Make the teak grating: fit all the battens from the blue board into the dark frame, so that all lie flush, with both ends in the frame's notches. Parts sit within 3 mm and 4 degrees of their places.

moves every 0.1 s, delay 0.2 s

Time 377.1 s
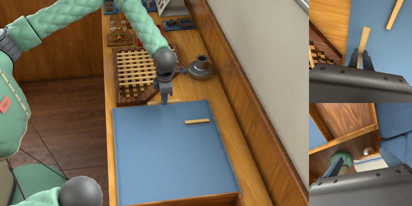C544 R468703336500600500501500400110e348665297 L513740503500600500512500401015e454665614

L462499539e473502537
L463500538500499500500
L464502537
L465505535500500501500
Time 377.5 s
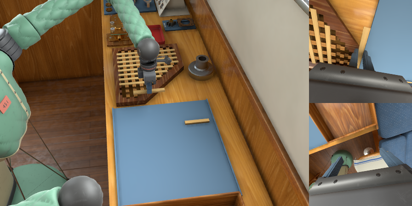C544 R468703336500600500501500400110e348665297 L498741520501600500512500401015e441666632

L472509529
L478513523e484508517
L487514513
L495512505
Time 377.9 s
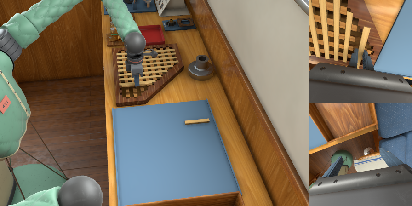C544 R468703336500600500501500400110e348665297 L486745534500600500512500401015e430670646

L499507502
hold
hold
hold
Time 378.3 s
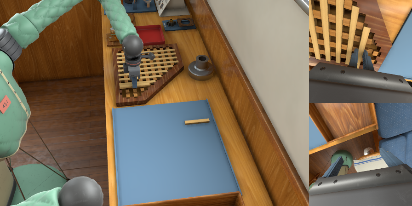C544 R468703336500600500501500400110e349665297 L485749535500600500512500401015e429671647

hold
hold
L499499500
L499499500
hold
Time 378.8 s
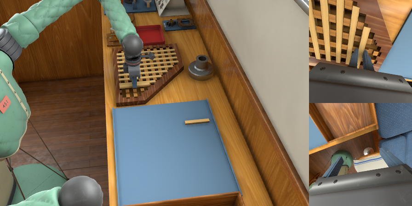C544 R468703336500600500501500400110e349665297 L485749535500600500512500401015e429671647

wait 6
L499502500500500501500
L498504500
L498504501500500501500
L498503501
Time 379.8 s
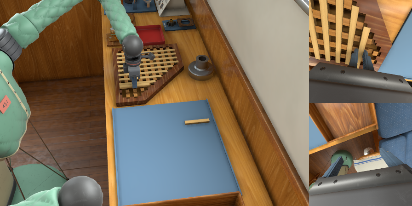C544 R468703336500600500501500400110e348665297 L485750535499600500512500401015e430672646

L500501501
L501501502
L502502502500500500500
L501503502500500499500
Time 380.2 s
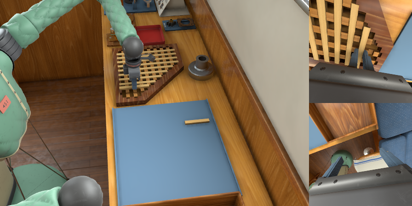C544 R468703336500600500501500400110e349665297 L485750535498600500512500401015e430672646

L500503501500500498500
L498503500
L498502500
L499501500
